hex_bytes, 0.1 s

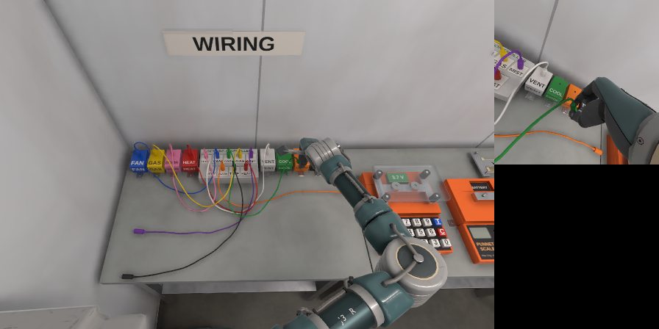R 188 788 522, -4 100 0, 10 0 100, 2, tips 15 35 124, 16 59 126, 6 45 63, -10 43 56, -22 42 51. Base. Camera 910, 1 84 54, 100 -1 0

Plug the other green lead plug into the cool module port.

8578867F58058EC7F9FFF800800800800800800800800800800800800800800800800800800
